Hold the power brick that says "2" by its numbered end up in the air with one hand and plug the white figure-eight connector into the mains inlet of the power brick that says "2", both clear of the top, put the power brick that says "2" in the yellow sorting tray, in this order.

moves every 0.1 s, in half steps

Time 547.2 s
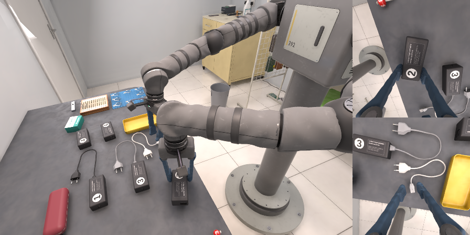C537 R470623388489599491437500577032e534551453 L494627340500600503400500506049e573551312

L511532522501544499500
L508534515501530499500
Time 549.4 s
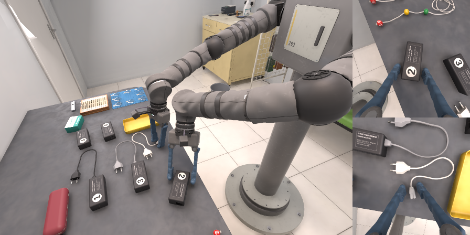C537 R470634387486598489437500577031e536557454 L495632341488587452403500523064e563543324

L500500500
hold
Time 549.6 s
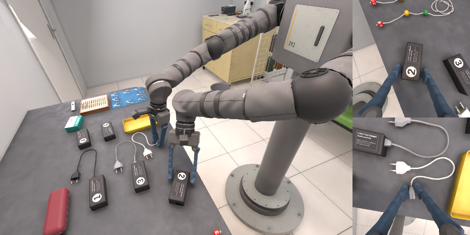C537 R470634387487598489437500577016e536558455 L495632341488587451403500523053e563543325

L500500500500500500460
L500500500500500500490
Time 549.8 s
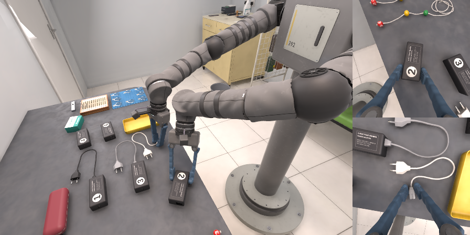C537 R470634387487598489437500577016e535558455 L495632341488587451403500523049e563543325

L500500500500500500490
L500500500500500500490
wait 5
R499482501 L500484503501502499500e497478500
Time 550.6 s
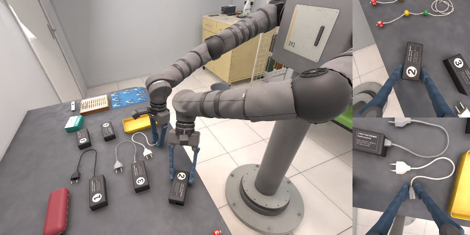C537 R470634387487598489437500577016e535558455 L495632341488587451403500523049e563543325

R499462501501502501500 L500466506501504499500e496458498
R497438503501504501500 L498446510501506499500
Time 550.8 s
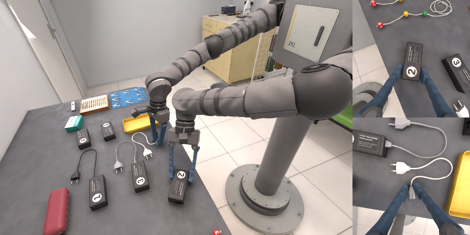C537 R470631387486598489437500578016e535557456 L495629341488587452403500524049e562540324

R496426504500506500500 L498440513501508499500
R493426507500510500500 L496442520504514499500
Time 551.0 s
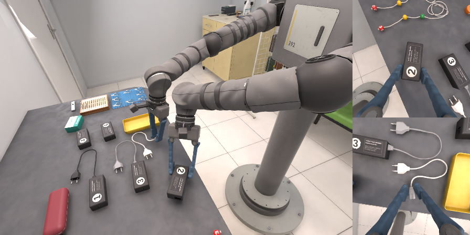C537 R469625388486598489438499579016e534555457 L495625342487587453404500526049e562536324

R487430509500514500500 L494450529506522498500
R481434514501522501500 L490456543507532496500
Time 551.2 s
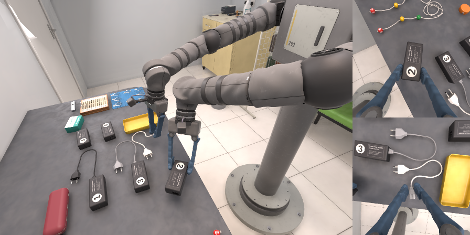C537 R468620389485598490441499581016e532552459 L494621344485588455405500532049e563533323

R475436520501530504500 L487462557509542498500
R466436525502538506500 L483464571510552499500
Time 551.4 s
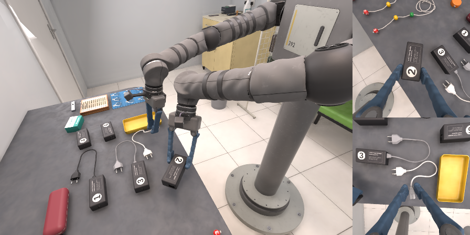C537 R466615390483598491448499586016e532549459 L493618349481589459409500542049e563531322

R461438529501544507500 L482466583510560499500
R454440533501550510500 L480468592510570502500
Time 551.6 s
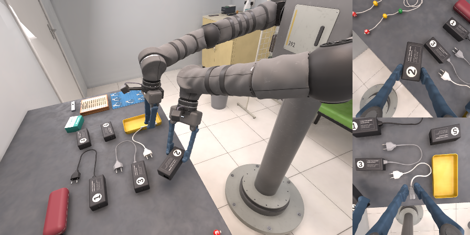C537 R463610392481598494459498591016e531546459 L492616355475590465418499557049e563530322

R453442534501554510500 L477468601508576503500
R450444537499556511500e496458496 L475468608507580507500
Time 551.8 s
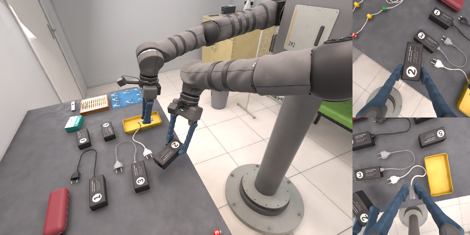C537 R460606395477597497472497596016e531543459 L490613363468591473431497572049e564528321

R450448537498556513500e498454491 L475470610502582511500
R451452535496552514500e498458494 L476474612501584516500
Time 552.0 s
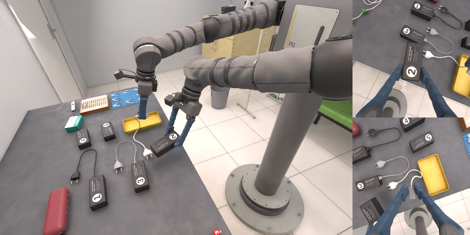C537 R456602398474597500487496599016e530540458 L488611371460590481448495585049e564527321

R454456533495550512500 L476474612496582520500
R459462529495544512500 L478476608496578522500
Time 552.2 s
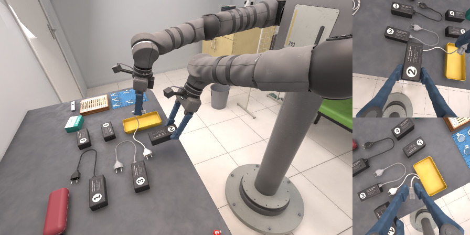C537 R452599400471596502500498600016e530537458 L486609380453587490469493595049e564527321

R463468525497538511500 L478478602493574525500
R472476520498528510500 L482480594492566524500e497510505
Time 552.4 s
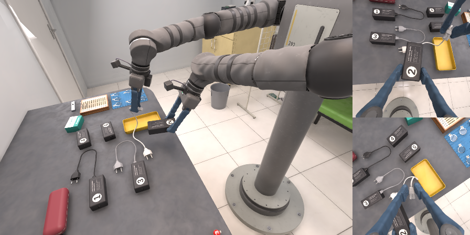C537 R449596402469595504511499599016e530535457 L485608388446584499488494599049e564527322

R482484513498520507500 L482482583490558525500
R500492506498512504500 L486484571490548522500
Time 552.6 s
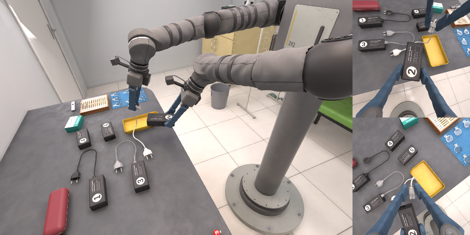C537 R448595403467594506516500599016e531535457 L483606394441581505504496600049e563528322

R514498501e492492524 L488486556492538518500
R517502498 L492490536495524512500
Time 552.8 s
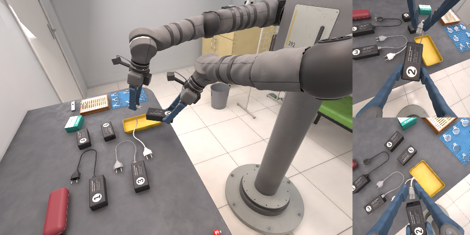C537 R449595403467594506517500598016e530534458 L482605398438578509514499599049e563529323

R513502499
L500496508
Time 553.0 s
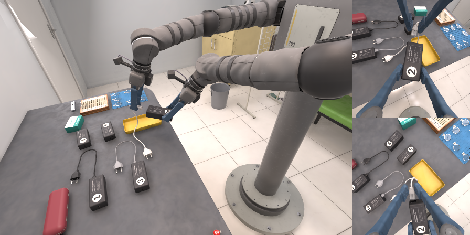C537 R450595403466594506517500598016e530534460 L482605400437577511517500599049e562529324

hold
hold
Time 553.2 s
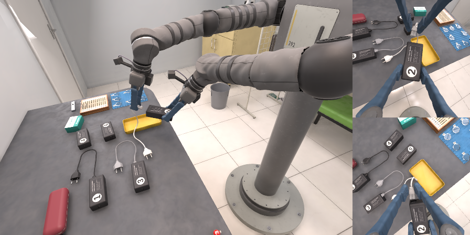C537 R450595403467594506517500598016e529534460 L482605400437577511517500598049e562529324

hold
hold
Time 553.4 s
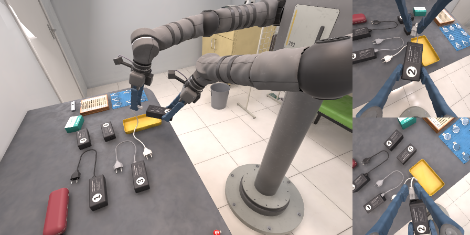C537 R450595403467594506517500598016e529534460 L482605400437577511517500598049e562529324

hold
hold
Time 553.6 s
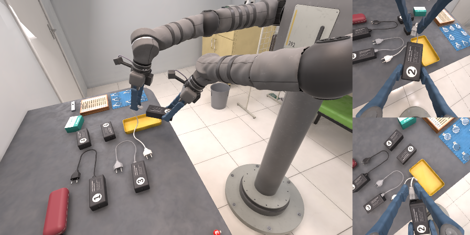C537 R450595403467594506517500598016e529534460 L482605400437577511517500598049e562529324

hold
hold
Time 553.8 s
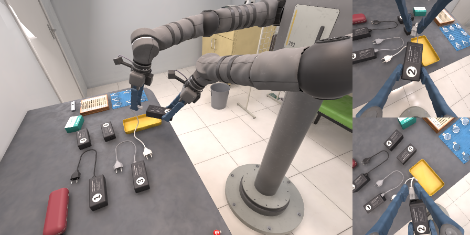C537 R450595403467594506517500598016e529534460 L482605400437577511517500598049e562529324

hold
hold
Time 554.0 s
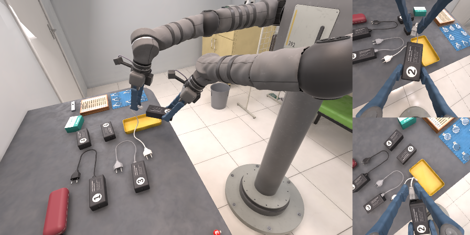C537 R450595403467594506517500598016e529534460 L482605400437577511517500599049e562529324

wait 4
R501502499
R506512498499494501500
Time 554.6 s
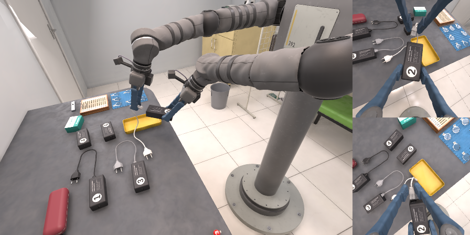C537 R450595403467594506517500598016e529534460 L482605400437577511517500599049e562529324

R510524496497488503500
R513528497497486503500
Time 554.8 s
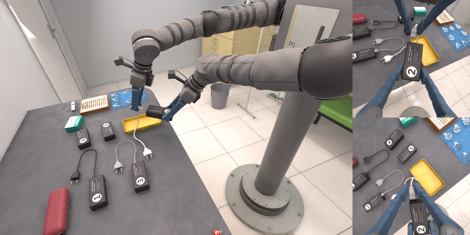C537 R451597403466594505515500599016e529535462 L482605400437577511517500599049e562529324

R514522495497488503500
R514514495
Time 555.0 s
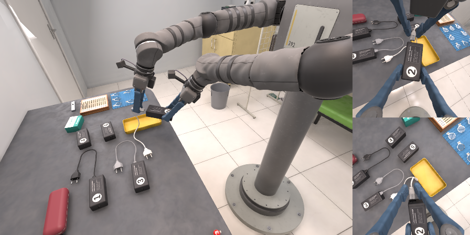C537 R452599403465594503511501599016e528536465 L482605400437577511517500598049e562529324

R516508497
R517506498
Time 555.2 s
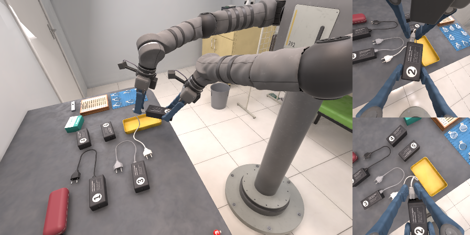C537 R453600402465594502510502599016e528537467 L482605400437577511517500598049e562529324

R517504498
R516502497
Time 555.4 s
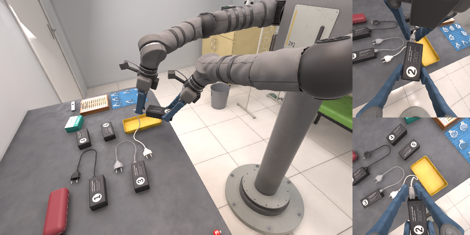C537 R455600402465594502510502599016e528537468 L482605400437577511517500598049e562529324

R511502498
R507502499
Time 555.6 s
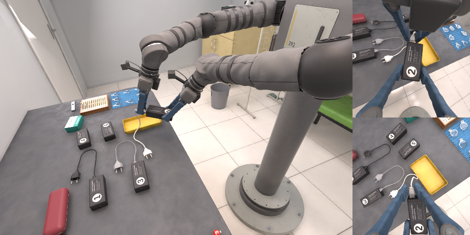C537 R456600402465594502510502599016e527537468 L482605400437577511517500599049e562529324

hold
R503500500
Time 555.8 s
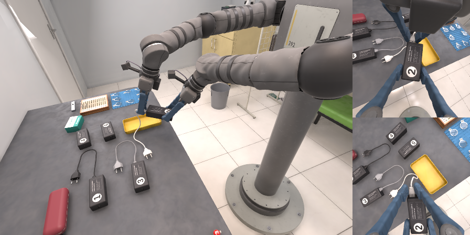C537 R456600402465594502510502599016e527537469 L482605400437577511517500599049e562529324

hold
hold
hold
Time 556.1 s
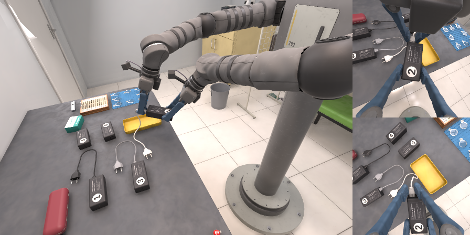C537 R456600402465594502510502599016e527537469 L482605400437577511517500599049e562529324

R509502498
R516502497
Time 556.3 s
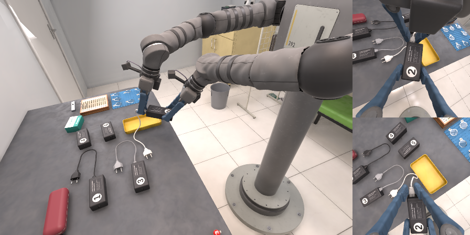C537 R456600402465594502510502599016e527537469 L482605400437577511517500599049e562529324

R517504498
hold
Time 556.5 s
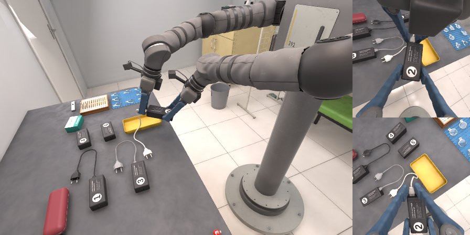C537 R457600402464593502510502599016e527537470 L483605400437577511517500599049e562529324

R506502498
R499500499499498499510
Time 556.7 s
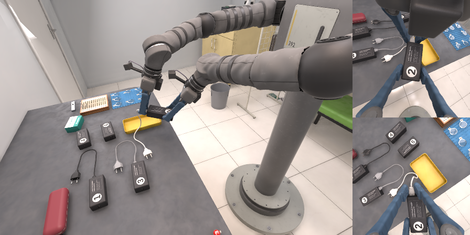C537 R458600402464593502510502599016e527537470 L483605400437577511517500598049e562529324

R497500497499498499506 L496498498500500503500
R499500499
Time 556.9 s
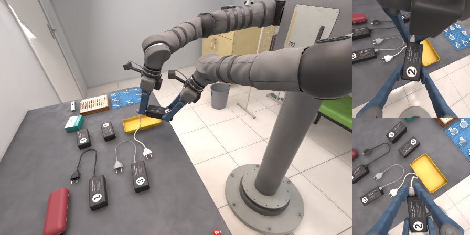C537 R457600402465594501510502599017e527537470 L482605400437577511517500599049e562529324

hold
hold
